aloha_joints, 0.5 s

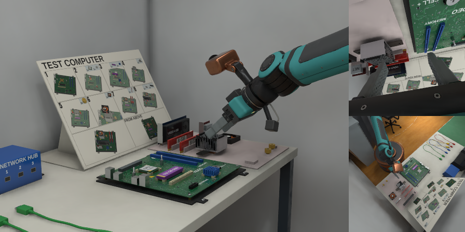R joints 1 -3 112 40 36 -56, 748 71 85, 62 36 -69, -50 87 1, 72. Camera -272 720 388, 87 -45 -22, -46 -89 -1
[0.018, -0.052, 1.963, 0.695, 0.621, -0.983, 0.65]

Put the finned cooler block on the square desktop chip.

[0.094, 0.042, 1.857, 0.748, 0.660, -1.071, 0.65]
